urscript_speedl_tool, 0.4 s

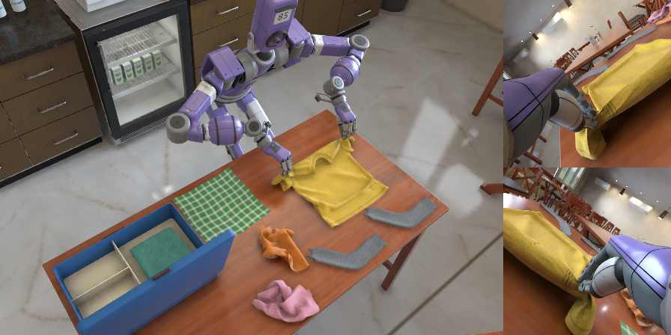R 188 1411 1171, 30 92 -25, 72 -39 -58, 0, tips 16 41 125, 22 52 126, 5 49 126, -12 47 122. L 452 1411 1373, 15 92 -36, -37 39 84, 0, tips 17 -37 126, 22 -51 126, 9 -51 126, -12 -47 122. Base. Camera 1486, 3 77 64, 100 -3 0

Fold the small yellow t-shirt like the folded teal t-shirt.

speedl(in_tool([0.004, -0.020, 0.007, 0.03, 0.02, -0.02]), a=5) # right
rq_move(255) # right
set_thumb([0.000, 0.000, 0.000]) # right
set_index([0.000, 0.000, 0.000]) # right
set_middle([0.000, 0.000, 0.000]) # right
set_ring([0.000, 0.000, 0.000]) # right
speedl(in_tool([0.005, 0.017, 0.008, -0.02, -0.01, 0.01]), a=5) # left
rq_move(255) # left
set_thumb([0.000, 0.000, 0.000]) # left
set_index([0.000, 0.000, 0.000]) # left
set_middle([0.000, 0.000, 0.000]) # left
set_ring([0.000, 0.000, 0.000]) # left
set_base([0.000, 0.000, 0.000])
